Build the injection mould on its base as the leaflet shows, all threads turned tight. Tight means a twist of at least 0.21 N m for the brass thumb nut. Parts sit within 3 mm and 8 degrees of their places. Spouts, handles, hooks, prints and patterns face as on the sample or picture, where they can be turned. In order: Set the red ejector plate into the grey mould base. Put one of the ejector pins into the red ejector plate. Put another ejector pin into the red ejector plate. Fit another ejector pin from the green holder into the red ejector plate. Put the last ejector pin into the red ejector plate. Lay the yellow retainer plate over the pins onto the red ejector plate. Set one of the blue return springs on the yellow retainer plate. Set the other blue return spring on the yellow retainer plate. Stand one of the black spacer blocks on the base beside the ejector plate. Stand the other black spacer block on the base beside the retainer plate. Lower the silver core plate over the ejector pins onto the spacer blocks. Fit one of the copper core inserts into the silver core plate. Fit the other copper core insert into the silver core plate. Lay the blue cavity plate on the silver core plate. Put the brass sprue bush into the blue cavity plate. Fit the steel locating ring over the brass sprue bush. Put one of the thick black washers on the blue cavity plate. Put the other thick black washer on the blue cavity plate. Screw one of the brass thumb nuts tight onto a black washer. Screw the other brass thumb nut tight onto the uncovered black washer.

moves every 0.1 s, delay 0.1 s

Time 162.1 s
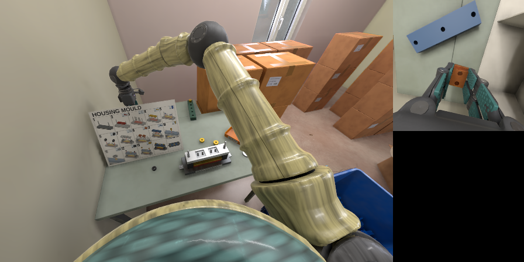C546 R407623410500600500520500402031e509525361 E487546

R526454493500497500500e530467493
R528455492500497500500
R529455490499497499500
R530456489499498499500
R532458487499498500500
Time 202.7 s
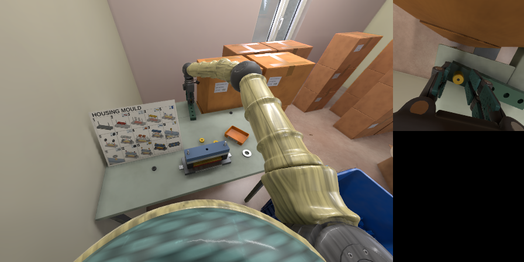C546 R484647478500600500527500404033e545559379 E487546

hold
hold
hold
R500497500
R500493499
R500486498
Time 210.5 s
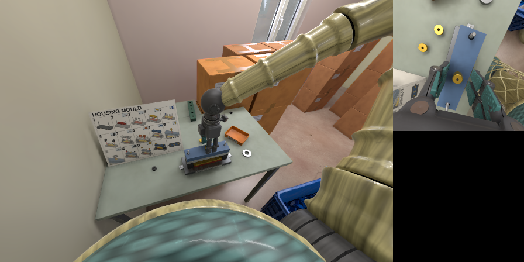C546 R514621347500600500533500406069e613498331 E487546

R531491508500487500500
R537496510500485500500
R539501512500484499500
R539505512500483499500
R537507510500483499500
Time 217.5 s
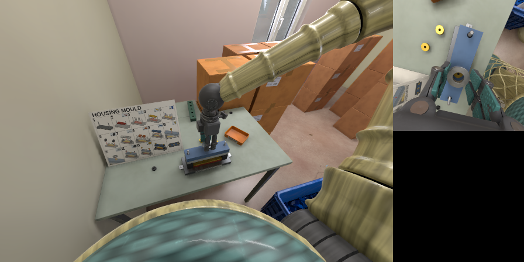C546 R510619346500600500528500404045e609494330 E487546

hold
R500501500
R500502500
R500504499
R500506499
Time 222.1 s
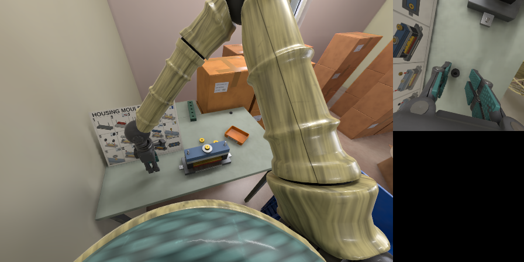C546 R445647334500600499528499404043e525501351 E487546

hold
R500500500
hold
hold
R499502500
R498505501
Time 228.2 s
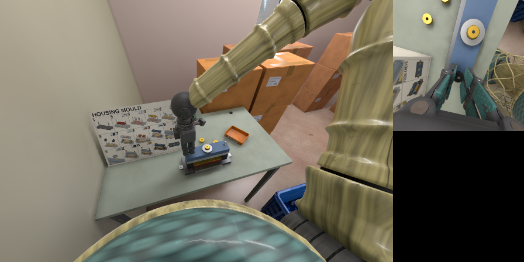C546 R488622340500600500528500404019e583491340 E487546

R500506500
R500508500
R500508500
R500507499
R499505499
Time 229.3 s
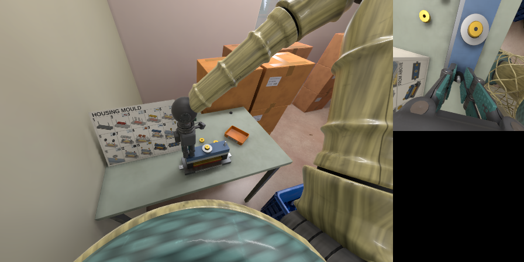C546 R488626340500600500528500404025e580492343 E487546

hold
R501499501
R502496501
R509491504500500500506
R518485509500499500500
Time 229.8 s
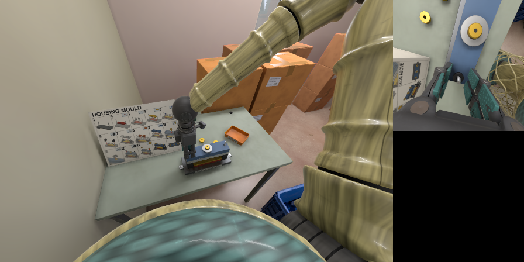C546 R488626340500600500528500404037e582492342 E487546

R527484516
R534486523
R537490530
R535494534500499499500
R533498537e532514492
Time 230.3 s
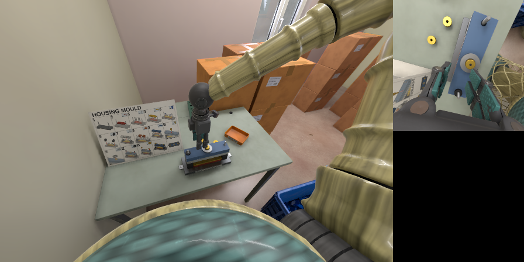C546 R505618352499600500529500404043e609498335 E487546

R531502540e526514495
R530505541e523516498
R529507542e519517500
R527508543e515516502
R526509543e511516504
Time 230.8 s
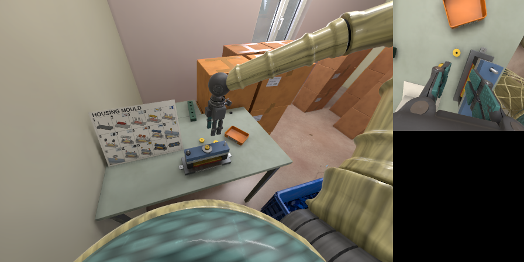C546 R521620372500600499529499404043e620506333 E487546

R526511544e509515505
R525512545
R524513544
R523513543
R523514543
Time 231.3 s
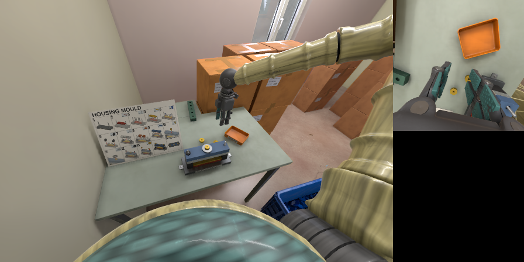C546 R536627399500600499529499404043e625517338 E487546

R523514543501500500500
R523514545
R522515545501501500500
R521515545
R521515545
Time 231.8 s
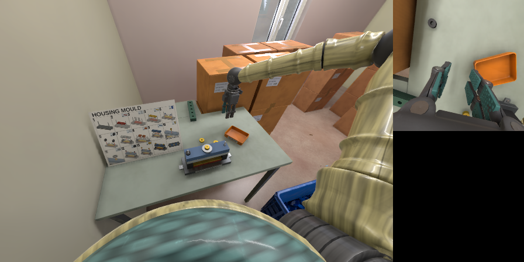C546 R548634421499600499529499404043e624524343 E487546

R521515544501501499500
R519515542
R516513538
R513511531
R509510523
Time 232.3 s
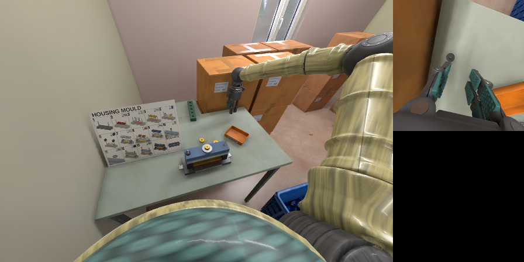C546 R560642445500600499528499404043e618536353 E487546

R505510514
R501509507
R500506503
R499503500
hold
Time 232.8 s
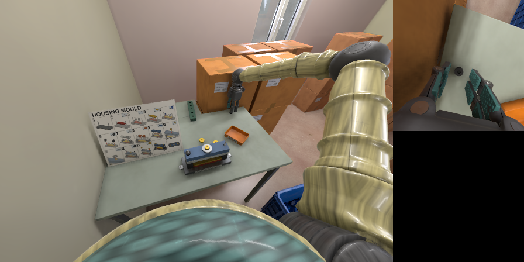C546 R562647451500600499528499404043e616539356 E487546

hold
hold
R500502500
R500505499
R500509499
R500511499e497502503
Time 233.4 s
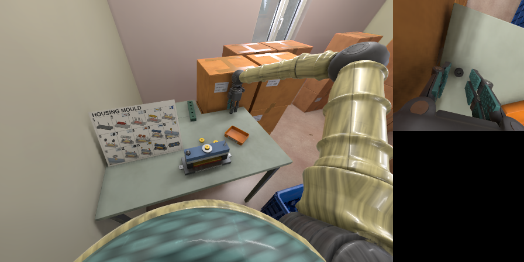C546 R562649451500600500528500404043e616540356 E487546

R500513499
R499512499
R500508499
R500504500
hold
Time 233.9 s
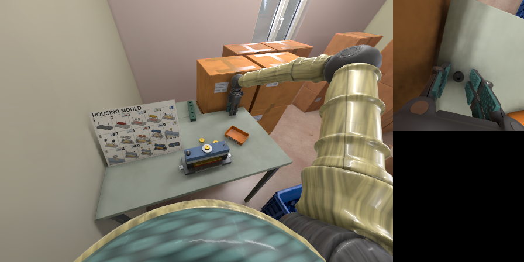C546 R562655451500600500528500404043e615542357 E487546

hold
R500501499500500500468
hold
hold
hold
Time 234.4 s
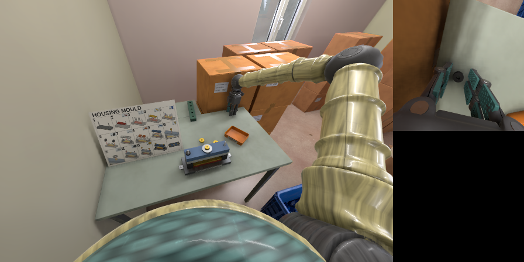C546 R562655451500600500528500404028e615542357 E487546

hold
R500501500
hold
hold
R499498498
R498494495
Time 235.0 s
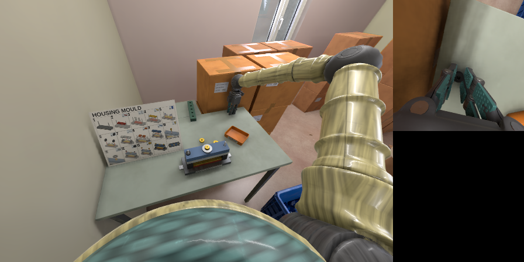C546 R562654450500600500528500404019e615541357 E487546

R495486488500501500500
R493480480
R489476470500501500500
R487475463499502500500
R486475459499502500500
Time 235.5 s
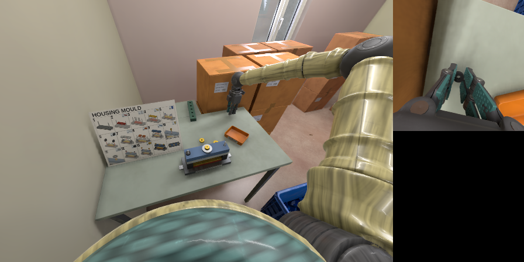C546 R559646440500600501526501403019e619535352 E487546

R485475458499502500500
R486477459
R486479459499501500500e509481481
R486480458499501500500
R486480457499501500500
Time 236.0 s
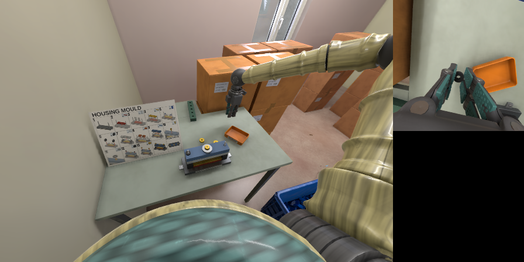C546 R551633417500600501523501403019e627524341 E487546

R487481456499501500500
R487482457499501500500
R487483457
R487482456
R488482456
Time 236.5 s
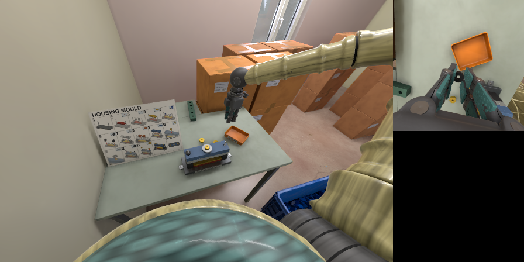C546 R544622391500600501522501402019e634515328 E487546

R489483455
R489486455499499500500
R490488456499498500500
R490491457499498500500
R491494459499498500500
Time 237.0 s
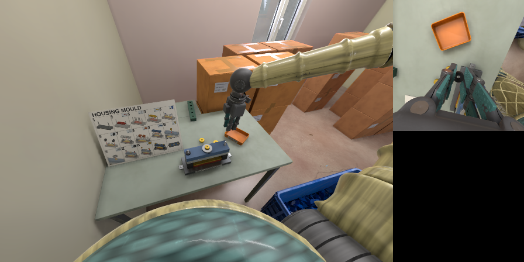C546 R539615369500600501524501403019e638512320 E487546

R493498466499497500500
R494502473
R496505482499499500500
R497506490
R498506495500499500500
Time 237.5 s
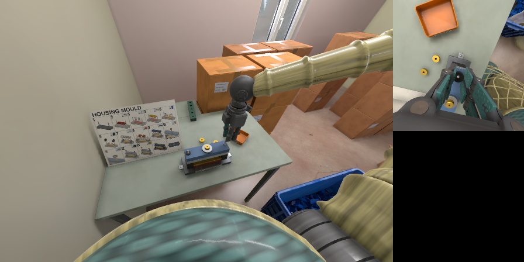C546 R536616354500600500527500404019e639510316 E487546

R499505498
R500502500
R500500500
hold
hold
R497500499
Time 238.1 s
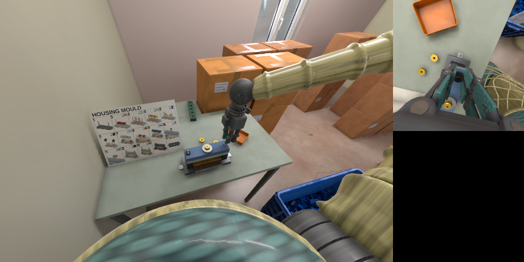C546 R536618354500600500528500404019e639510317 E487546

R495501499
R493502499
R493503498
R494505498
R496506499
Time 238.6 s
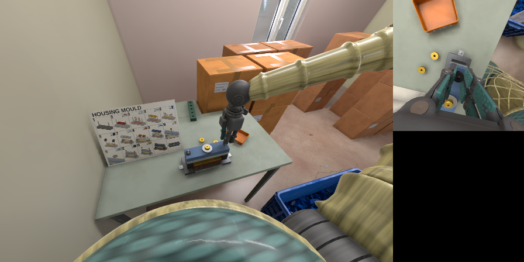C546 R533619353500600500528500404019e636508320 E487546

R498506500
R499505500
hold
R499502499
hold
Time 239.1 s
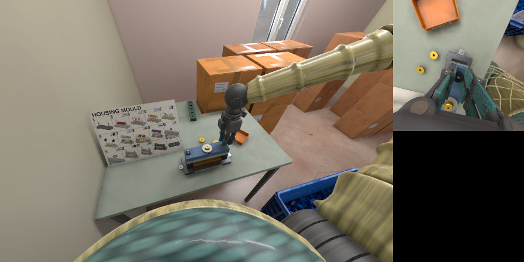C546 R532621353500600500528500404019e635509321 E487546

R500500500
hold
hold
R499501500
R499503500
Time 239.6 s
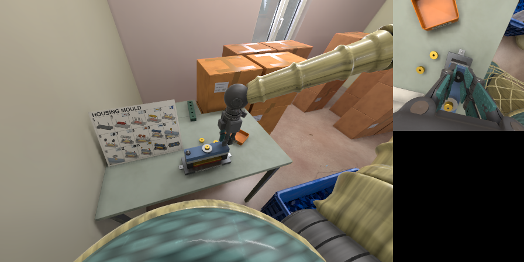C546 R532622353500600500528500404019e634509321 E487546

R500506500
R500508499
R500508499
R499507500
R499505500
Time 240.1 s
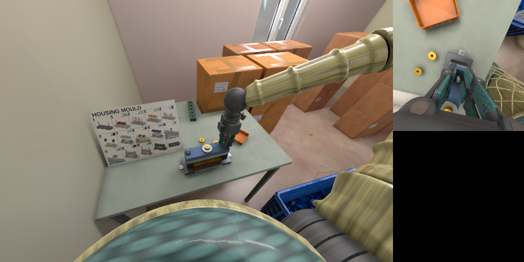C546 R532626353500600500528500404019e633510324 E487546

hold
R500501500
hold
hold
R500501500500500500518
hold
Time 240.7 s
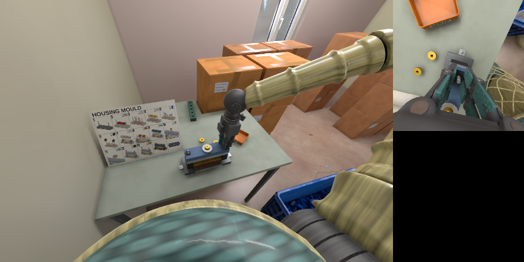C546 R532626353500600500528500404019e633510324 E487546

R500500500
hold
R500499499
R499496500
R498491501500497500513
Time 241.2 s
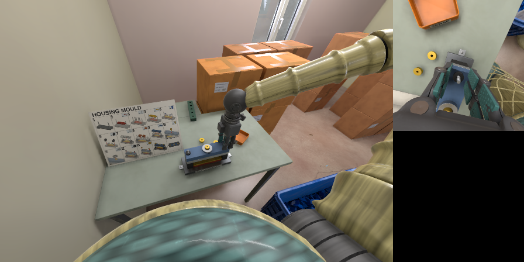C546 R532626353500600500528500404037e633510324 E487546

R497486503500493500500
R495484506500490500500
R492484508500487500500
R490488511500485500500
R489493513500484500500
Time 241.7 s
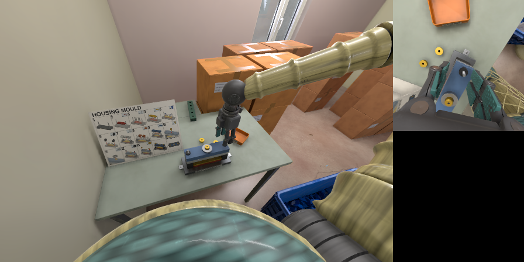C546 R529618357500600500547500412050e633509323 E487546

R489499514500484500500
R488503516500484500500
R486507517500483500500
R485511518500483500500
R484515519500483500500
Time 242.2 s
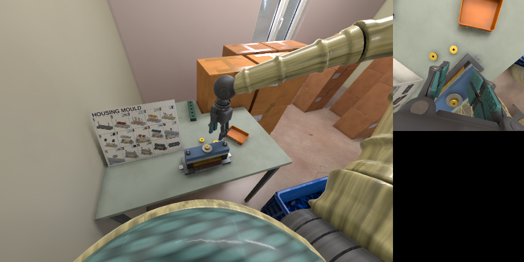C546 R523620364500600500570500429050e627510330 E487546

R483518519500483500500
R482520519500484501500
R481522518501484501500
R482524517501484500500
R482524516500485500500
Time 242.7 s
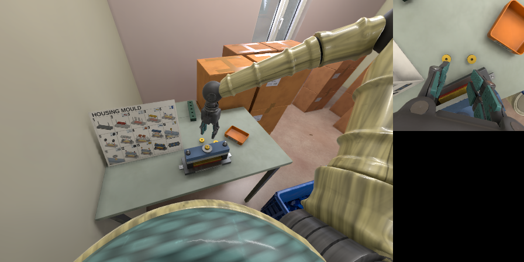C546 R513631375500600500589500455050e615515343 E487546

R484523514500487501500
R487521511501489501500
R491518508501492500500
R493514504500495500500
R496510502500497500500
